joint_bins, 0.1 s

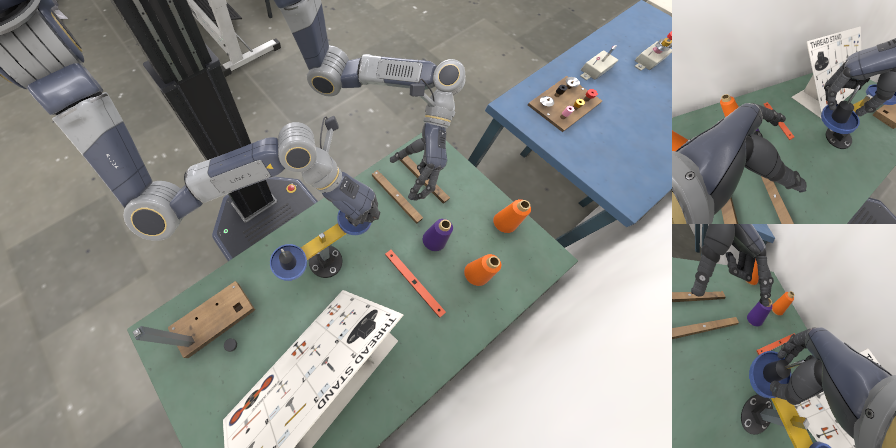R joints -1 39 -62 86 14 -73 34, 455 117 212, 0 -1 -100, 84 54 -1, 38, tips 15 20 124, 23 73 125, 6 73 126, -10 40 65, -22 40 58. L joints 53 21 -21 81 58 -93 -28, 454 274 203, -16 -59 -79, -96 26 0, 96, tips 15 11 124, 24 -103 125, 6 -104 125, -10 -40 66, -22 -39 60. Torso joints 691. Base. Camera 699 -112 900, -33 23 -92, 61 79 -1

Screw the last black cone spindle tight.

136 136 124 120 167 138 77 103 128 128 128 128 128 128 128 128 128 128 128 128 128 128 128 128 128 128 128 128 128 128 255 128 128 128 128 128 128 128 128 128 128 128 128 128 128 128 128 128 128 128
